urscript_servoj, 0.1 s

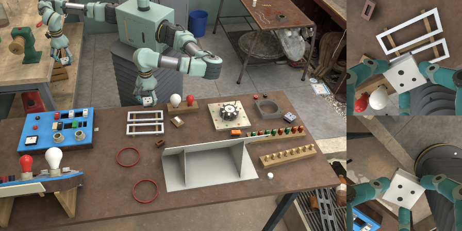R joints 102 61 -85 124 -120 123 51, 389 -292 999, 0 0 -100, -87 49 0, 49, tips 0 -30 146, 29 17 146, -29 17 147. L joints 105 61 -90 124 -118 120 -24, 389 287 1000, 0 1 -100, 69 -72 0, 49, tips 0 30 146, 29 -16 147, -29 -16 147. Torso joints 320. Base. Camera 1107 910 1903, -57 -38 -73, -56 83 1
servoj([1.7740, 1.0655, -1.4876, 2.1624, -2.0924, 2.1475, 0.8863]) # right
rq_move(167) # right
set_thumb([0.000, -0.030, 0.146]) # right
set_index([0.029, 0.017, 0.146]) # right
set_middle([-0.029, 0.017, 0.147]) # right
servoj([1.8327, 1.0678, -1.5648, 2.1640, -2.0520, 2.0944, -0.4116]) # left
rq_move(168) # left
set_thumb([0.000, 0.030, 0.146]) # left
set_index([0.029, -0.016, 0.147]) # left
set_middle([-0.029, -0.016, 0.147]) # left
set_torso([0.320])
set_base([0.000, 0.000, 0.0000])

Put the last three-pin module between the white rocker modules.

servoj([1.7757, 1.0607, -1.4882, 2.1623, -2.0936, 2.1505, 0.8892]) # right
rq_move(193) # right
set_thumb([0.000, -0.021, 0.143]) # right
set_index([0.014, 0.009, 0.141]) # right
set_middle([-0.014, 0.008, 0.141]) # right
servoj([1.8318, 1.0726, -1.5646, 2.1635, -2.0519, 2.0920, -0.4149]) # left
rq_move(194) # left
set_thumb([0.000, 0.020, 0.143]) # left
set_index([0.014, -0.008, 0.142]) # left
set_middle([-0.013, -0.007, 0.141]) # left
set_base([0.000, -0.012, -0.0400])
